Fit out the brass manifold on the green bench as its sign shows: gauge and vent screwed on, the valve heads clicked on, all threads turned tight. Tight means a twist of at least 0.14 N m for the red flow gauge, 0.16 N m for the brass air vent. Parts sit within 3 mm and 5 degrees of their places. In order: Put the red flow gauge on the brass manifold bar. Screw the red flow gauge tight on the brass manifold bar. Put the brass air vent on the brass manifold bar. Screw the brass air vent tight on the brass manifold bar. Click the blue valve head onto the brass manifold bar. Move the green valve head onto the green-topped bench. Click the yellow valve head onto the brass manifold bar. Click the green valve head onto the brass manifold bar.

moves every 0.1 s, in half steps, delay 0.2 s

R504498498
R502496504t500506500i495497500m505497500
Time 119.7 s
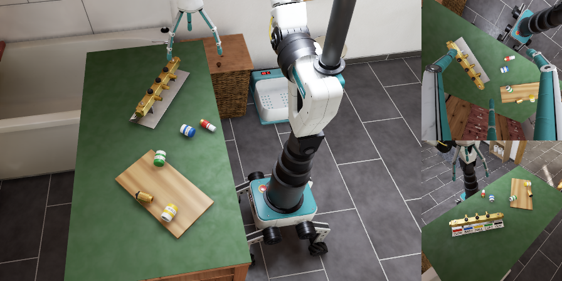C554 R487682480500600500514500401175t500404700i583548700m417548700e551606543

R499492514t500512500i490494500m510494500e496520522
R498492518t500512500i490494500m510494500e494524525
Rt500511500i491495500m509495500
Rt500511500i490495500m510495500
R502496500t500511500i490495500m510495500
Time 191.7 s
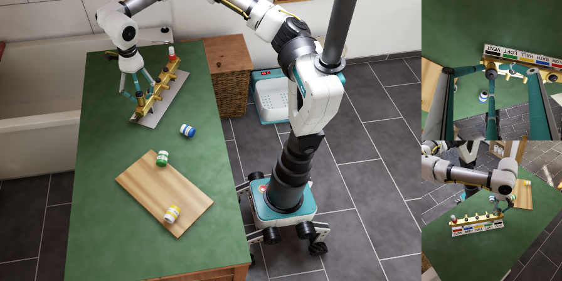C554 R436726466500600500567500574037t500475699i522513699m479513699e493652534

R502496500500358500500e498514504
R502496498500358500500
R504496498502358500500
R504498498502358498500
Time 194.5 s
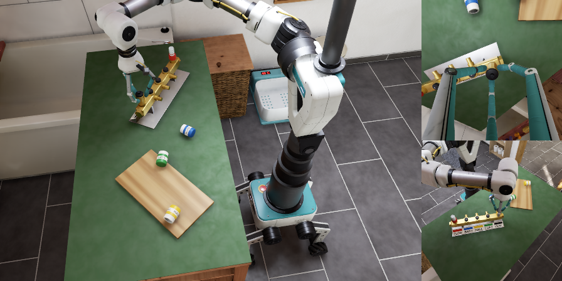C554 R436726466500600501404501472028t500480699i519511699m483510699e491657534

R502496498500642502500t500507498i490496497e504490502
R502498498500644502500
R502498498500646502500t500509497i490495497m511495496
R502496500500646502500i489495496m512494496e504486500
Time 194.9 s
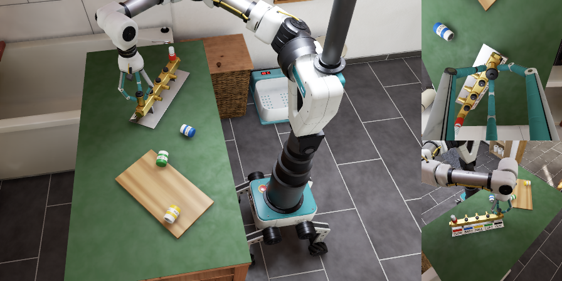C554 R436726465500600500413500549028t500480699i518510699m483509699e492656534

R502496500500646502500t500510497i488494496
R502496500500644502500i487494496m513493496
R502496500500644502500
R502496500500644502500e504490502
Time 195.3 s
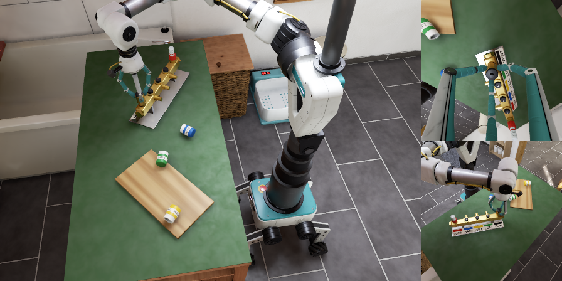C554 R436726465500600501467499595028t500480699i518510699m483509699e492654534

R502498500500646502500
R502496500500646502500
R502498500500646500500e504486498
R502496500500646500500
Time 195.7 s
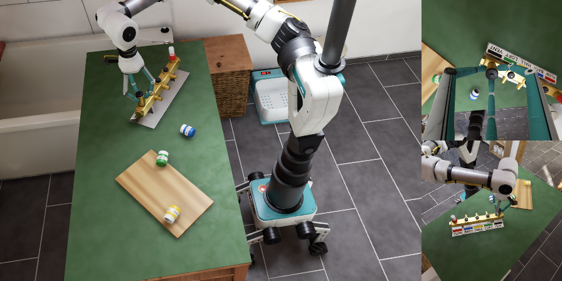C554 R436726465500600501547500588027t500480699i518510699m483509699e493652534

R502496502500644502500
R504496500500644502500
R504498502500644502500e504482496
R504498500500646500500
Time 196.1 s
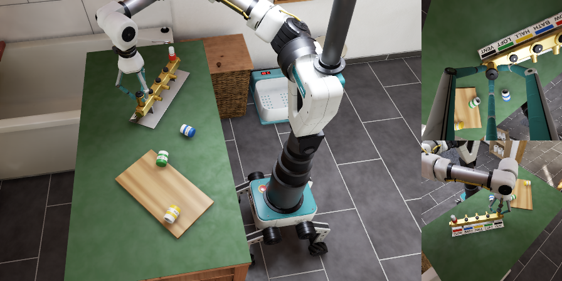C554 R436726465500600500599500514027t500480699i518510699m483509699e493649533

R504496500500646500500
R504496500500646500500i488493496m514492495
R504496500500644500500
R504498500500644500500e503484494
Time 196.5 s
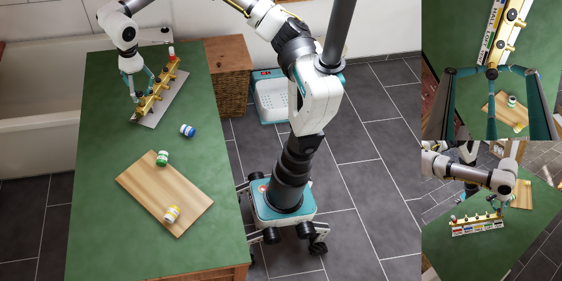C554 R436726465500600500584500445027t500481699i518511699m483509699e494646533

R504496500500644500500
R504496500500646500500
R504496498500638500500
R504496498500600500500e503482492
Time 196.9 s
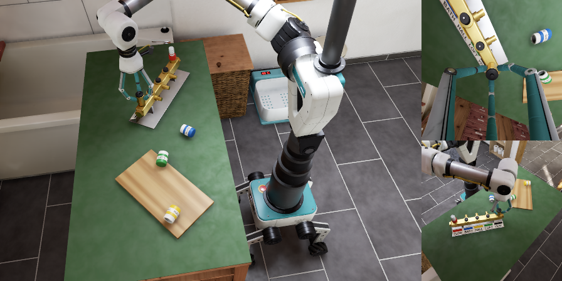C554 R436726465500600500506500400027t500481699i518511699m483509699e495643532

hold
hold
hold
hold
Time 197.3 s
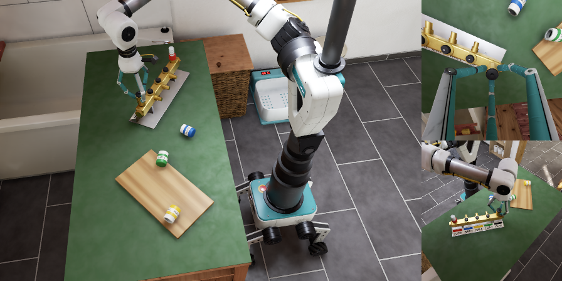C554 R436726466500600500449500414027t500481699i518511699m483510699e496640531

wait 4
R504494498
hold
hold
R504494498502496500500t500505499i494496498m507496498
R504494498502490500500t500501500i500500501m501500500
R504496498500474500500t500499500i501500500m499500500
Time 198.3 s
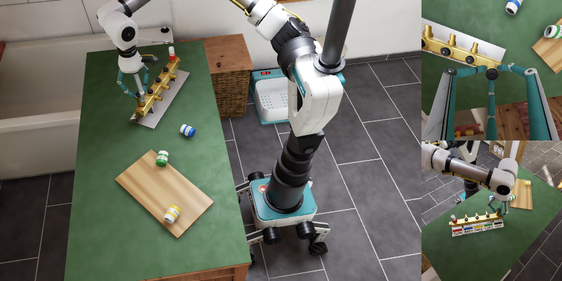C554 R436726466500600500445500417027t500481699i518511699m483509699e496640530

R504496498500454500500t500498500i501501500m499501500
R504496498500422500500t500498499i502501499m499501499
R502498498500392500500t500498500
R502498498500372500500i501500500m499501500
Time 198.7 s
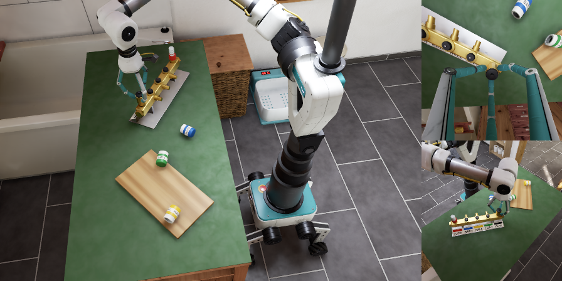C554 R436726465500600500460500408032t500479699i519512699m480510700e495640531

R502500500500362500500
R502498498500360500500t500499500m499501500e495522507
R504498498502360500500i501500500m499501500
R504496498500360500500t500499500
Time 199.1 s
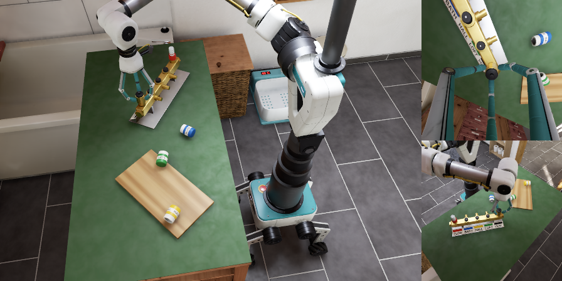C554 R436726465500600500530500405035t500477699i521512699m479511700e495644532

R504496498500358500500t500499500
R502498500500358500500m500501500e497518506
R502498500500358500500
R502498498502358500500
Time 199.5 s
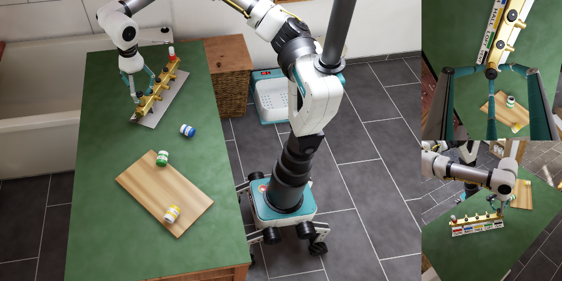C554 R436726465500600500590500456037t500476699i521512699m479512699e494647533

R504498498502358500500
R502498498500358500500
R502496498500360500500e496518504
R502498500500360500500
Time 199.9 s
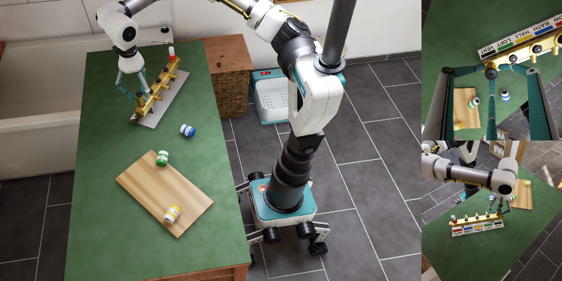C554 R436726465500600501594500535037t500475699i521512699m479513699e493650533

R502496498500360500500
R504498498500358498500e496512500
R502498498500358498500
R502496498500358500500
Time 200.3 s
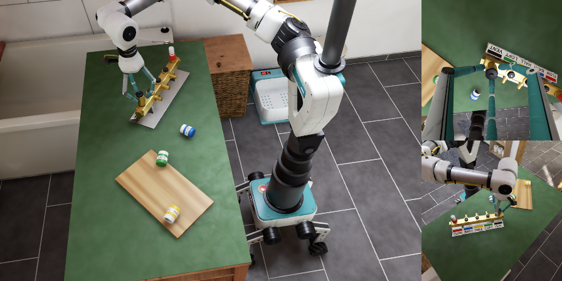C554 R436726465500600500540500592037t500475699i521512699m479513699e493652534

R504496498500358500500
R504498500500358500500
R504498500500358500500e498512502
R502498498500360500500
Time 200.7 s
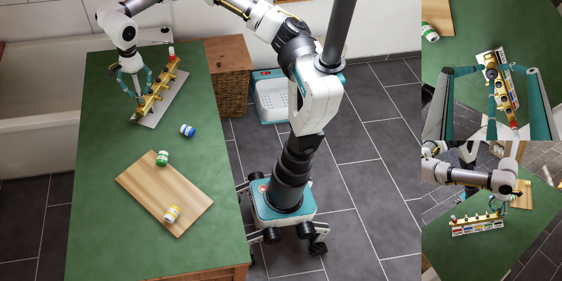C554 R436726465500600500461500592037t500475699i521512699m479513699e492654534

R502498498500360500500
R502496498500358500500
R502496498502358500500e498510502
R504498498502358500500
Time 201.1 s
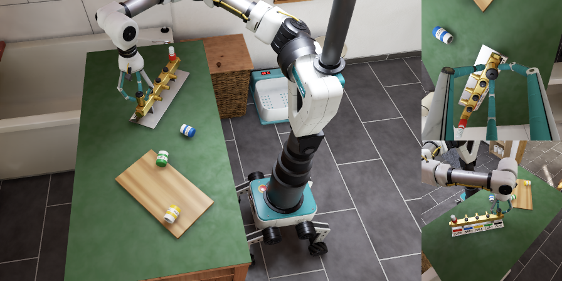C554 R436726465500600500407500536037t500475699i521512699m479513699e492656535

R504496498500366500500
R504498498500404498500
hold
R502498498500480500500
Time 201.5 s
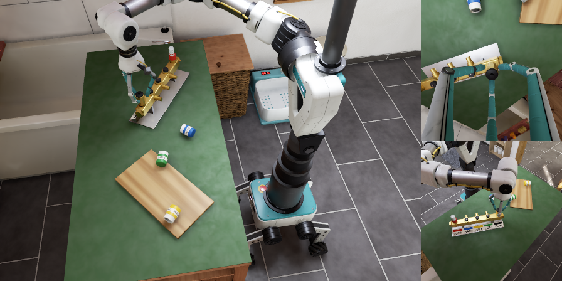C554 R436726465500600500409500459037t500475699i521512699m479513699e491658535

hold
hold
hold
R502496498500502500500t500504500i496498500m504497500
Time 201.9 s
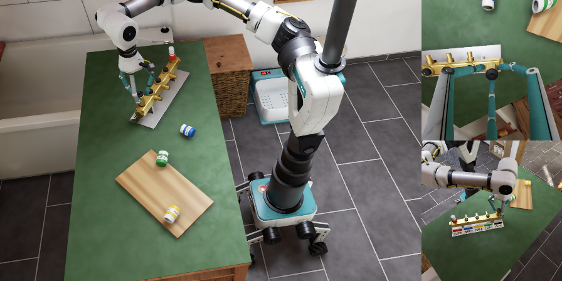C554 R436726465500600500416500446037t500475699i521512699m479513699e491659535

R502496498500504500500
R502496498500510500500t500504500m504497500
R502498498502516500500t500504500i496498500m501500500
R504498498502526500500t500501500i497499499m503498499
R504498498500538500500t500505498i492496497m508495497
